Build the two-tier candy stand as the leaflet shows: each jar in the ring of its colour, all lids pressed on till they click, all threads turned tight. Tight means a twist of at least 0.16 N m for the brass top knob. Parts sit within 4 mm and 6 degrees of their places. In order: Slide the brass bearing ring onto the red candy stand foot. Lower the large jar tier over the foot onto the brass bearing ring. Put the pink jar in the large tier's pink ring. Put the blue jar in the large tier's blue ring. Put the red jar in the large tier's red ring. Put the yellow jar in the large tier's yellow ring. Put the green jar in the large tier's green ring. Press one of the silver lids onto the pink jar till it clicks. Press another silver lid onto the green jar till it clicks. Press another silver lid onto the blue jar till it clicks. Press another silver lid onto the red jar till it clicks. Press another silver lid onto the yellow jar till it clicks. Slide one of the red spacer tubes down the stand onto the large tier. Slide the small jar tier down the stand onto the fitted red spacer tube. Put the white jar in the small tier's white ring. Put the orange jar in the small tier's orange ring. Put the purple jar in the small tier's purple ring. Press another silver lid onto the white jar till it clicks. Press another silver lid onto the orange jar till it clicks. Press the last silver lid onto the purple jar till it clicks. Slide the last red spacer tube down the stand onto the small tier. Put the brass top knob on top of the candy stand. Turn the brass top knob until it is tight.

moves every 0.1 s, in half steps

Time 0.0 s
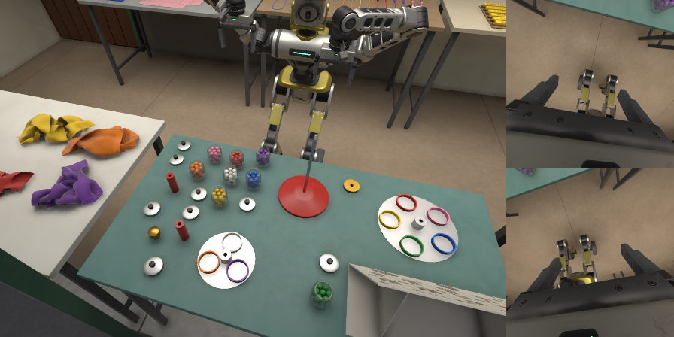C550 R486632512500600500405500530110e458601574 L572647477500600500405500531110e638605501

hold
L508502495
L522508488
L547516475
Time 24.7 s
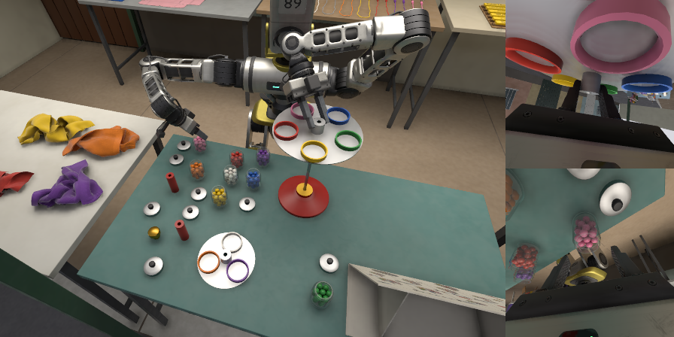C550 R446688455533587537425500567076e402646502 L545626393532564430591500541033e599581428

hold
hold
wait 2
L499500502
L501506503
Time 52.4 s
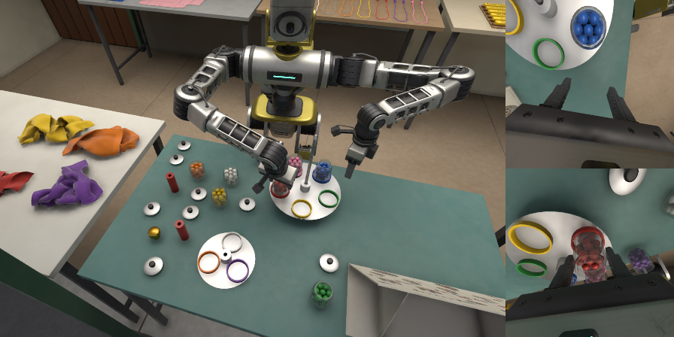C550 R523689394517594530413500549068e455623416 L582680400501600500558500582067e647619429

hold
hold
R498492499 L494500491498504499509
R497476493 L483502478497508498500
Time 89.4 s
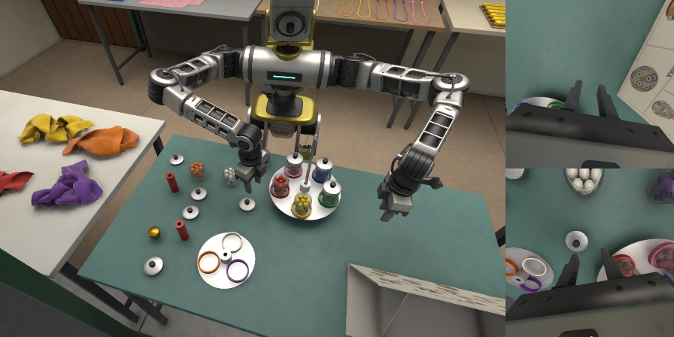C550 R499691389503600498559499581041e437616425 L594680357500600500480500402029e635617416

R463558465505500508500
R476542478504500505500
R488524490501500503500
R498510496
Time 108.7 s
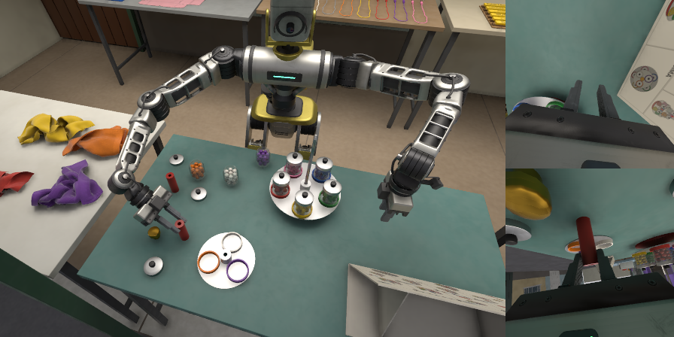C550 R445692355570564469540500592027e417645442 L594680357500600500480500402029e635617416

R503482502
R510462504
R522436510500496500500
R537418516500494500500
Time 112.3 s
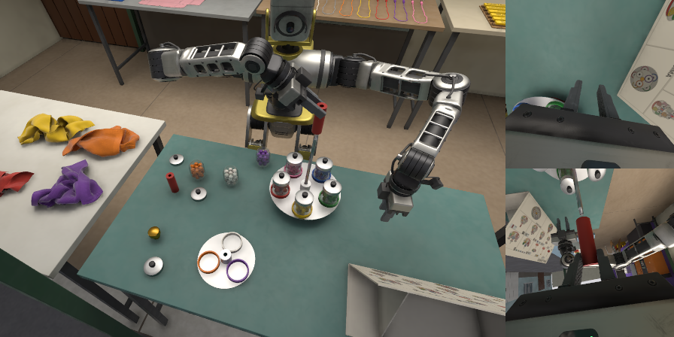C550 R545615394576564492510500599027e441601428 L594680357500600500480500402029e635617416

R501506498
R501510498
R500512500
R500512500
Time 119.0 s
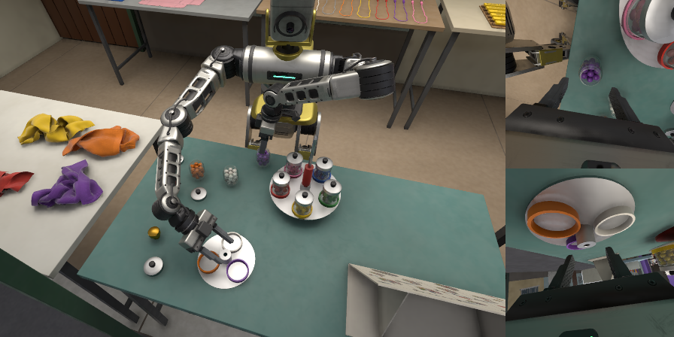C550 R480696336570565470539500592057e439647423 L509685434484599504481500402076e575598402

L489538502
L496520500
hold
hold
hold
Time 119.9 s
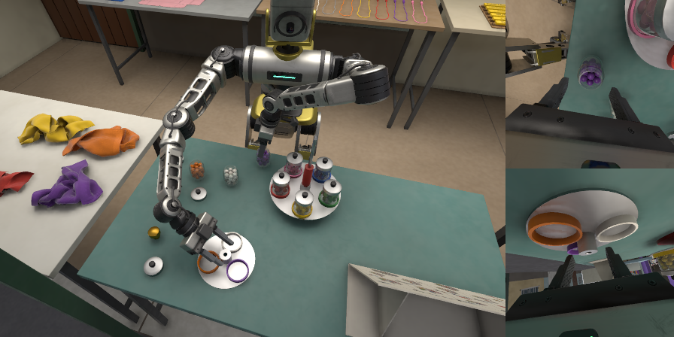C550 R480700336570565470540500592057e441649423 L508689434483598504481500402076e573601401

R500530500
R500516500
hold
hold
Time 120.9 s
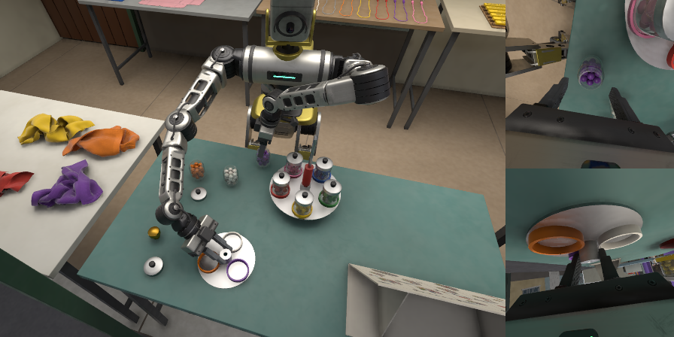C550 R480703336570565469540500591033e442651423 L508689434483598504481500402076e573601401

R502484501500498500500 L508488495
R507464504500494500500 L521472490
R517436513500486500500 L542458479
R526416526500480500500 L560450469e591476510
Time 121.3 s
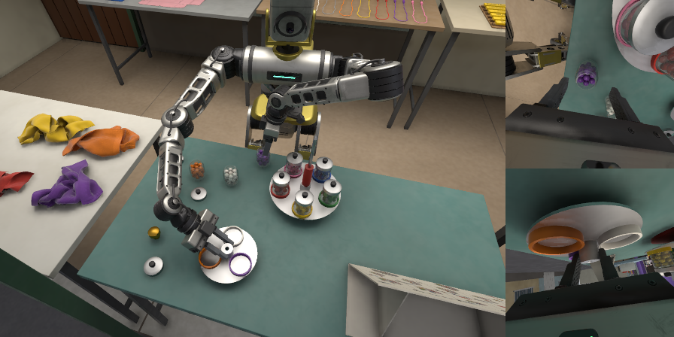C550 R483694338572565474534500594033e440648423 L514682431483598504481500402076e580598401

R533406533498476499500 L572448461
R539404536499476497500 L578450459
R541404536501476498500 L582452460
R540406537500474500500 L583450463
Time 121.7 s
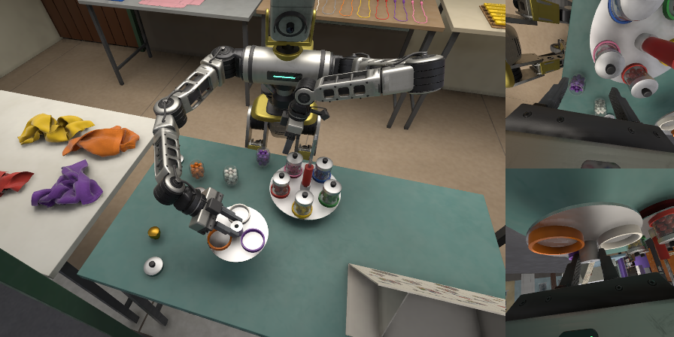C550 R491674346575565487517500599033e436638424 L531671422483598504481500402076e605597405

R542406538500474500500 L584450468
R542406538500474500500 L587450475e604514557
R542406538500474500500 L589450483e600518563
R541408540501476498500 L591450491e592526568
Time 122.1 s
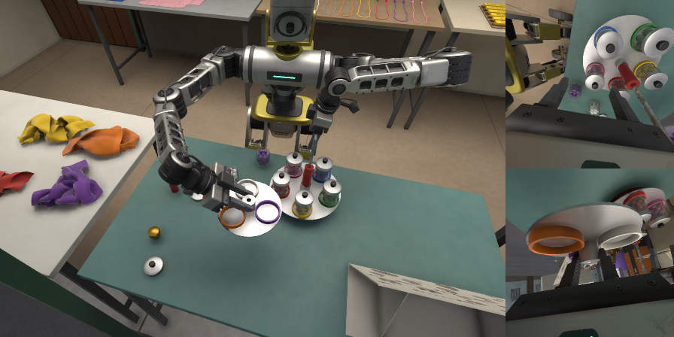C550 R500654354576565502497500600033e439629422 L550660417482598504480500402076e629600417

R541410540501476498500 L592450497e585534571
R542412541500474500500 L592452501e575540572
R549414546498474499500 L592452509e565544572
R554420549498476499500 L591452510
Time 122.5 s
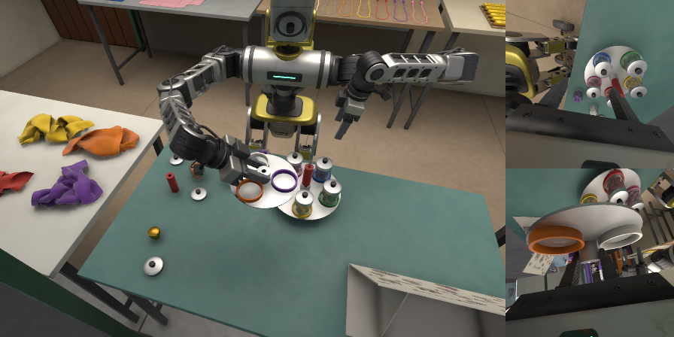C550 R510636363574565516479500598033e444620420 L569650418482598504480500402076e646609433

R560430555501476498500 L581456511
R566442561501474498500e531466496 L568464508
R571458567500474500500 L552472504
R575470569500476500500 L534482503
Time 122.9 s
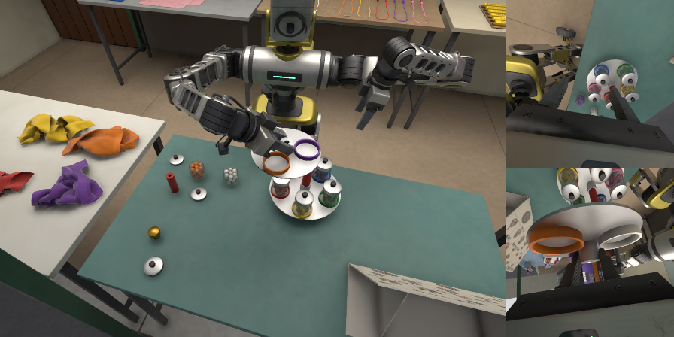C550 R525624377570565530461500592033e451613419 L583643420482598503480500402076e653618443

R576484570501476498500 L516492501
R576496570501476498500 L504498500
R569504563500478500500
R558506554500480500500
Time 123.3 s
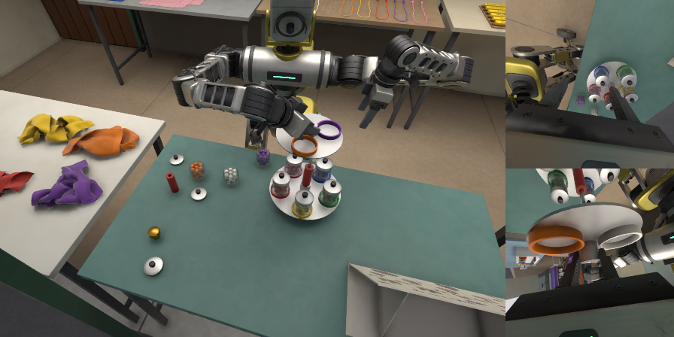C550 R541624391564565541446500584033e457612417 L584642420483598504480500402076e653619444

R540510537501486498500
R524510522501492498500
R511506509500496500500
hold
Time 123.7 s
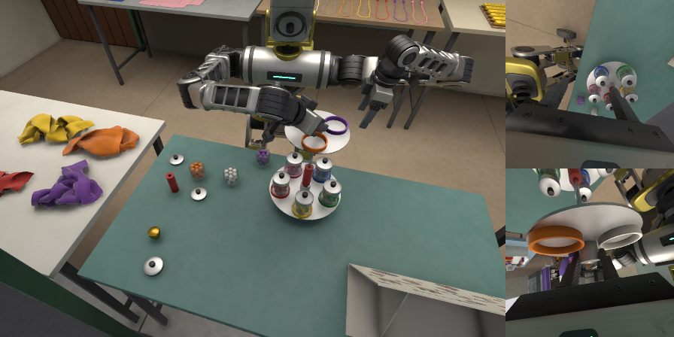C550 R545626395561564545441500581033e461614416 L584642420483598504481500402076e653618444

R500500500
hold
hold
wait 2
R498500499
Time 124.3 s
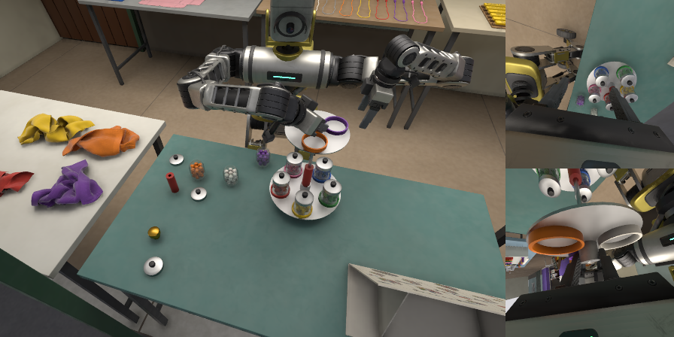C550 R545626395562565545441500581033e461614416 L584642420483598504481500402076e653618444

R498506499
R500510500
R500510500
R500510500
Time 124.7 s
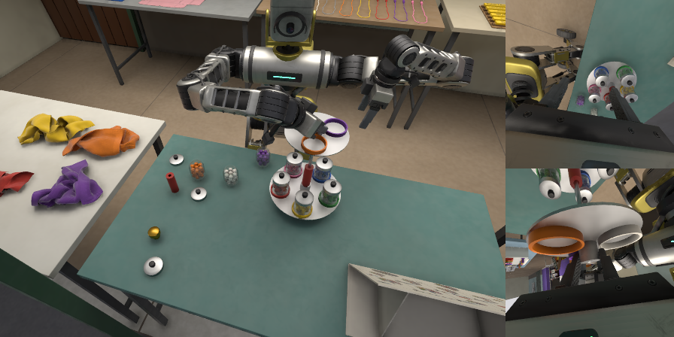C550 R545628395562564545441500581033e460615416 L584642420483598504481500402076e653618444

R499512502
R499512502
R500510500
R501510498
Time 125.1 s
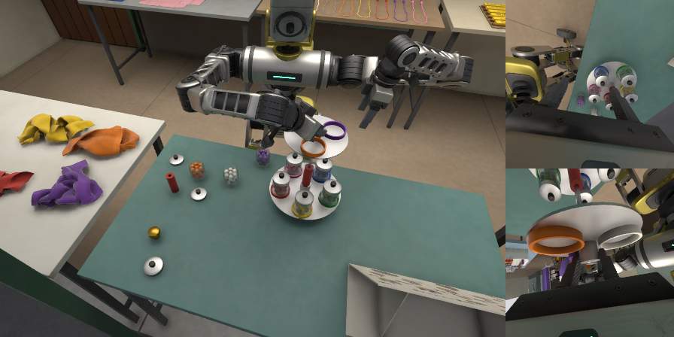C550 R545631395562565545441500581033e460616416 L584642420483598504481500402076e653618444

R500510500
R500510500
R500510500
R500508500
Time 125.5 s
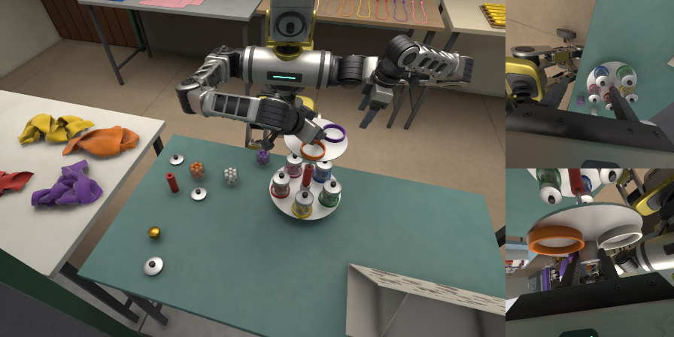C550 R545633395562565545441500581033e459617416 L584642420483598504481500402076e653618444

R497506501
hold
R500500500
hold
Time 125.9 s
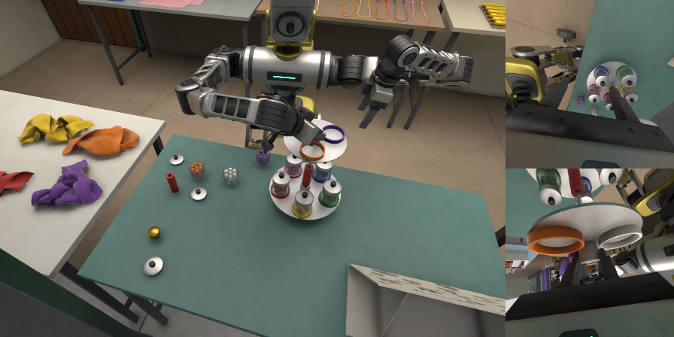C550 R545634395562565545441500581033e459618416 L584642420483598504481500402076e653618444

hold
R500512500
R500530500e490512501
R498554499e486522500
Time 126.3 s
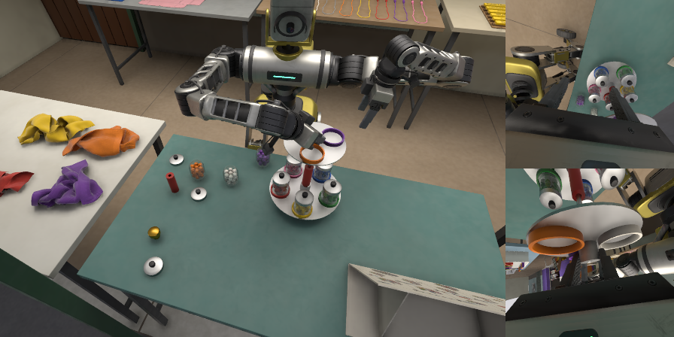C550 R545638395562564545441500581033e458619416 L584642420483598504481500402076e653618444

R498572499
R500580500
R500580500
R499570502
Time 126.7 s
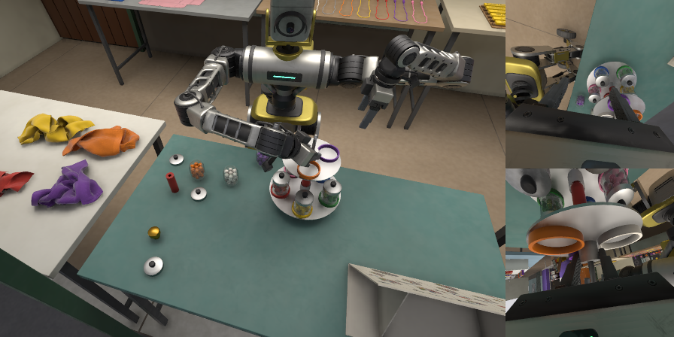C550 R545655395562564545441500581033e456628415 L584642420483598504481500402076e653618444

R499556502
R500538500
R500524500
R500510500
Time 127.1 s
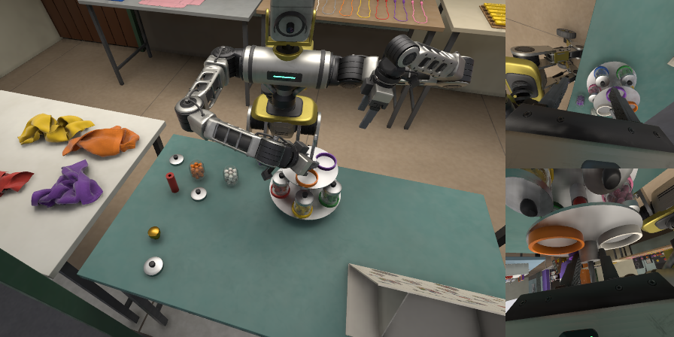C550 R545663395562564545441500581033e455633415 L584642420483598504481500402076e653618444

hold
hold
R500500500500500500513
hold
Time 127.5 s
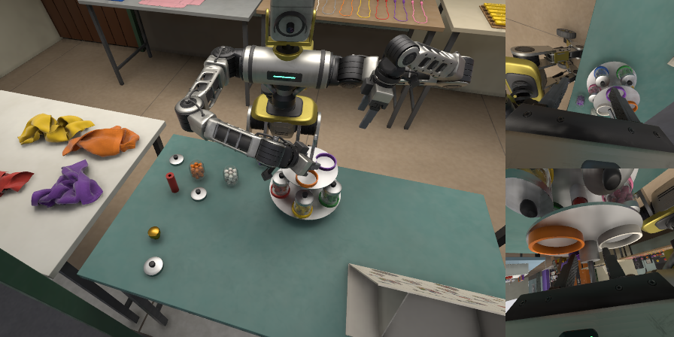C550 R545663395562565545441500581046e455633415 L584642420483598504481500402076e653618444

hold
hold
R498498499 L497500501500502500500
R490486494 L486504503498506499500
R481472485 L472512506498512496500
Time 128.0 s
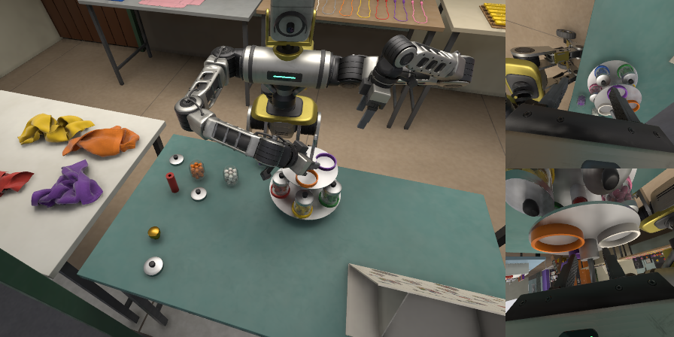C550 R544661394562565545441500581046e455632415 L582643420484599503477500403076e653618443

R467454477 L453520510497522493500
R455444474 L436528514498530492500
R437444491e461468513 L425532517496536491500e449434442
R420450513 L424532516495536490500e435430438
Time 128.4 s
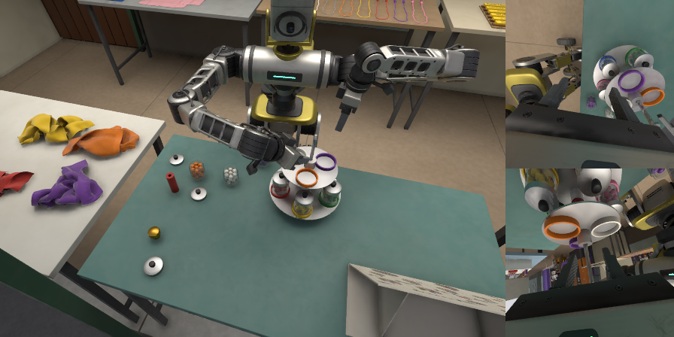C550 R533650391562565545441500581046e451627417 L568649423492600504456500410076e645607433

R410454530 L422532514494536491500e423436435
R407458538 L421532512494536491500e411444431
R408462541 L420532506494536491500e400450434
R407464543 L421532502493536493500e394462440
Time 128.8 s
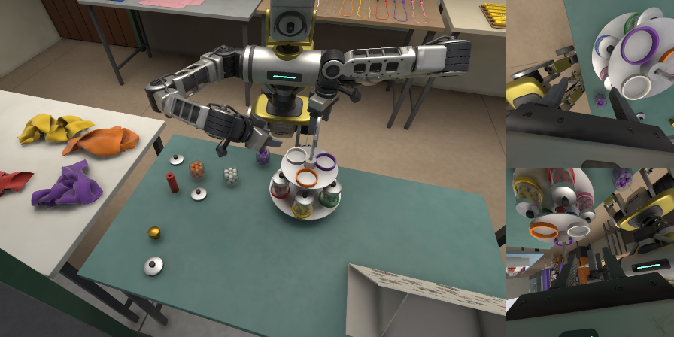C550 R513641400562565545441500581046e434623425 L551656426500600500434500425076e626594419

R407462543 L420534499493536493500e391472447
R408462544 L419532496492536495500e389482455
R408464544 L420532492492536495500e390490464
R408464544 L419532489492536495500
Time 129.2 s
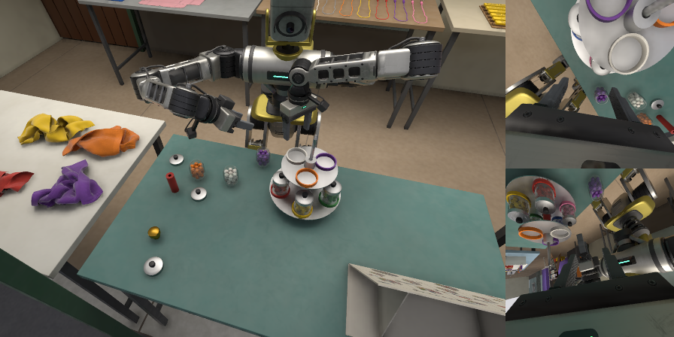C550 R493633409562565545441500581046e420622438 L534663425504600494416500446076e601590409

R408464544 L420534487490536496500
R407464543 L421532483489536495500
R407464543 L420532480488536497500
R412464541e469492556 L423530479489536498500
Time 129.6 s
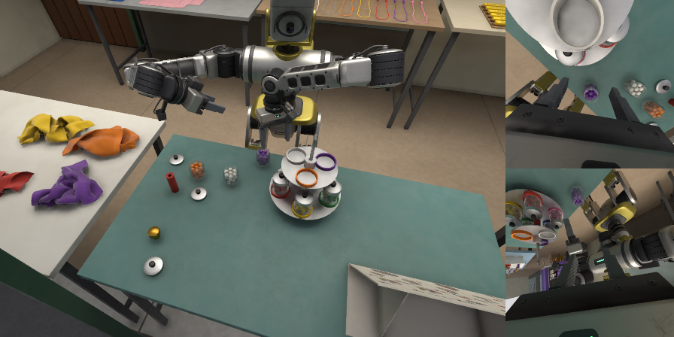C550 R473625419562565545441500581046e411622450 L517670421505599485404500470076e580592405

R431472534 L436526481491530499500e436512500
R449480524 L447520483491524499500
R459484519e489474536 L453518484493522500500
R464486515e494446543 L444524483493524500500
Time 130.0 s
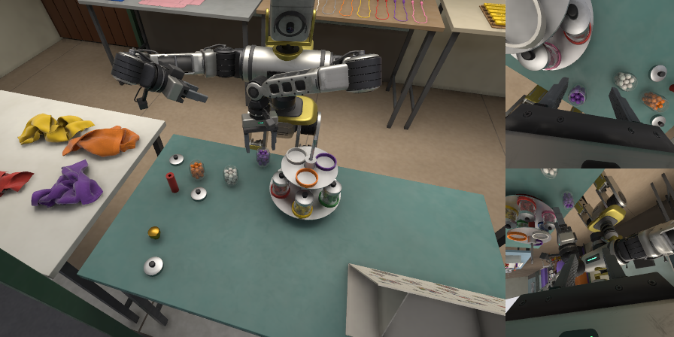C550 R462621424562564545441500581046e407619459 L505675418502598479401500489076e568595405

R470486514e499436547 L432528480491530499500
R477492509e501454532 L421532478488536500500
Re501480517 L420534477487536501500
R498500499500500500500 L426534479489534502500
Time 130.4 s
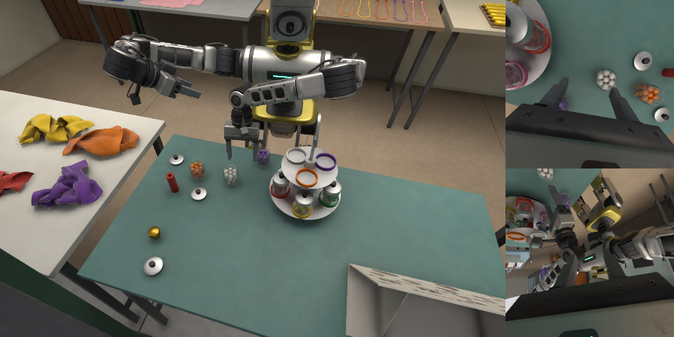C550 R458619426562564545441500581046e407609466 L488682413496596471401500514076e554601407

L434532481491530504500
L450528485493524503500
L469524492494518501500
L486514496
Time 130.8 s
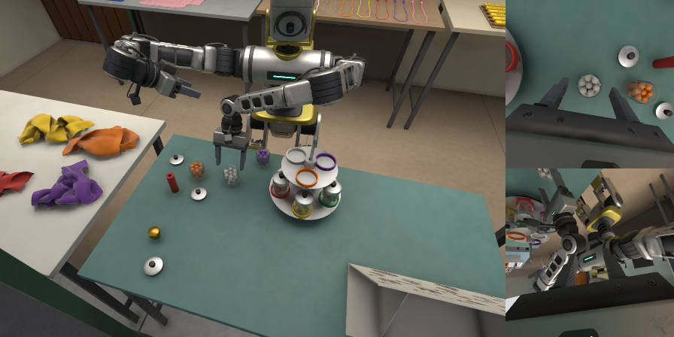C550 R458619426562564545441500581046e407609466 L479688411490594468405501530076e547607408

L494506498499504502500
hold
hold
hold
L500514500500498500500
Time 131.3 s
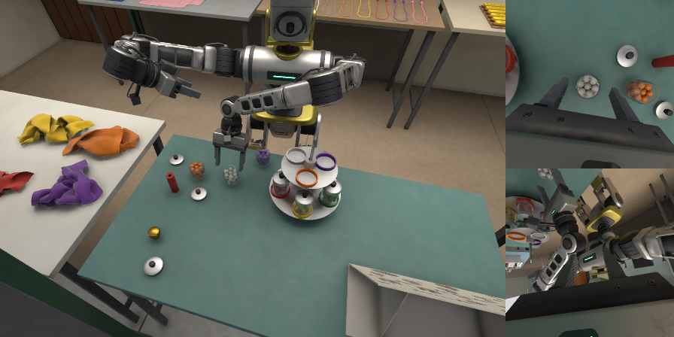C550 R458619426562564545441500581046e407609466 L478688411489594468405500531076e547607408

L501530498
L501544498e493532493
L501548498500498500500e496546488
L502542501e498544489
